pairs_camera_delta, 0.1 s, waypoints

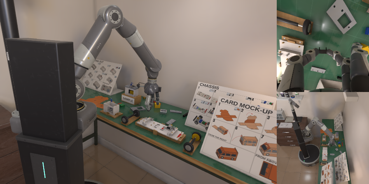R 78 100 1156, -6 94 34, 38 -29 88, 22, tips 0 -24 176, 30 102 174, 0 22 178, -30 96 176. Base. Camera 539, 7 -94 -33

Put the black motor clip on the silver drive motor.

position x=+20 y=-12 z=-42 rotation rx=+5.6 ry=+20.1 rz=-0.9 grip=-16 thumb thumb_x=+0 thumb_y=+6 thumb_z=-2 index index_x=+0 index_y=+6 index_z=-4 middle middle_x=+0 middle_y=-10 middle_z=-3 ring ring_x=+0 ring_y=-1 ring_z=+1 | base forward=+0 left=+0 turn_left=+0.0
